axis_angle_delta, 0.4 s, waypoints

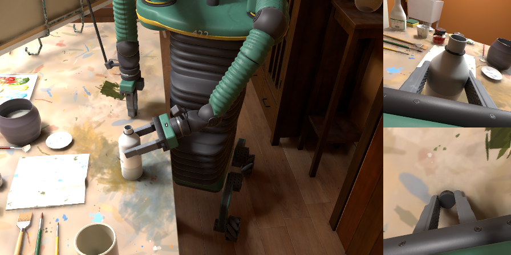R 351 -209 23, 1 0 -100, -99 -10 -1, 29. L 638 -109 121, 49 -84 -25, -86 -50 0, 61. Camera 1478 291 944, -75 -18 -63, -26 97 3

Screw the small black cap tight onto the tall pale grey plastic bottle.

right position: 7.1 3.0 8.3; rotation: -0.01 0.00 1.00 25.2; gripper: 2.3
left position: 0.0 0.0 -0.1; rotation: 0.90 -0.34 0.28 0.1; gripper: 5.5
